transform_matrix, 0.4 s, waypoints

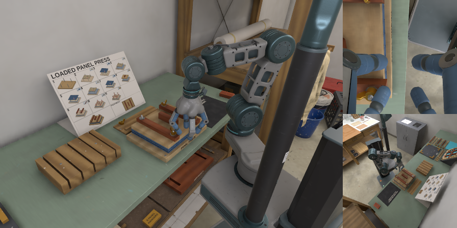R 308 133 108, 1 0 -100, -89 46 -1, 54, tips 0 -37 158, 36 0 157, 0 36 157, -33 0 157. Base. Camera -270 623 666, 69 -49 -54, -56 -83 2
matrix: -0.458 -0.889 0.006 0.308 -0.889 0.458 -0.001 0.133 -0.002 -0.006 -1.000 0.108; gripper: 0.054; thumb: 0.000 -0.037 0.158; index: 0.036 0.000 0.157; middle: 0.000 0.036 0.157; ring: -0.033 0.000 0.157
base: 0.000 0.000 0.000

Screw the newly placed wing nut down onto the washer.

matrix: -0.452 -0.892 -0.007 0.314 -0.892 0.452 -0.004 0.138 0.006 0.004 -1.000 0.124; gripper: 0.045; thumb: 0.000 -0.031 0.158; index: 0.031 0.000 0.157; middle: 0.000 0.032 0.157; ring: -0.029 0.000 0.158
